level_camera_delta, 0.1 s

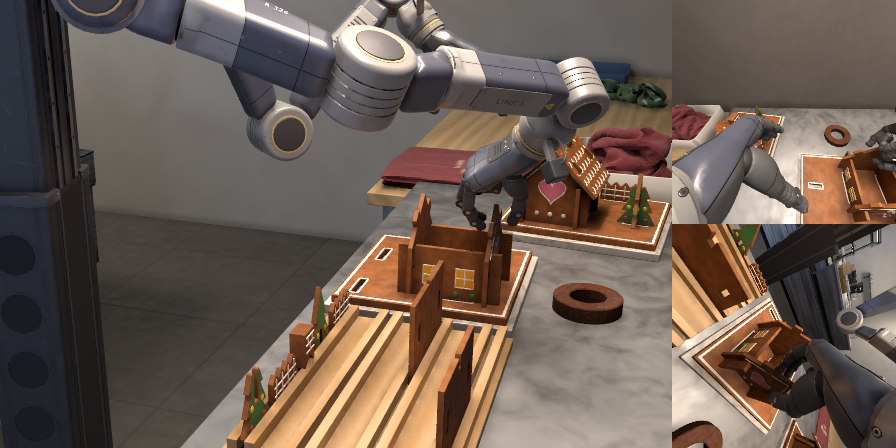R 230 418 1222, 20 88 43, -97 10 23, 29, tips 15 25 125, 23 68 125, 6 69 125, -10 40 66, -22 39 60. L 219 303 1451, 5 86 -50, -100 0 -9, 96, tips 15 12 123, 21 -106 124, 4 -106 125, -13 -107 122, -28 -104 102. Base. Camera 559, 0 33 94, 100 0 0

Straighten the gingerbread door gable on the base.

R498486502500500500499t500500500i499500500m500500500r500500500l501500500 L500500500 B500500500
